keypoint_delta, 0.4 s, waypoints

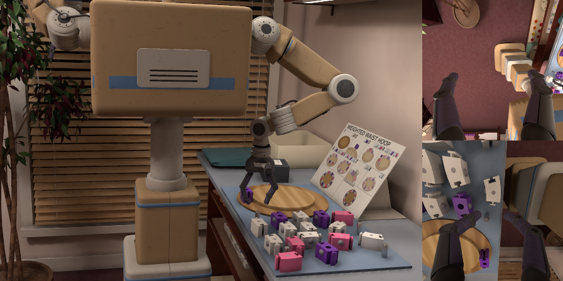R 168 521 1376, -1 100 -2, -99 -1 -15, 41, tips 0 -29 146, 0 29 147. L -456 101 1562, 0 100 0, 98 0 21, 126, tips 0 75 146, 0 -74 147. Base. Camera 1390, 1 23 97, 100 -4 0

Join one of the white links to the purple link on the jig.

R503522476495499502504500503t500500500i500500500 L500500500500500501500500501 B500500500
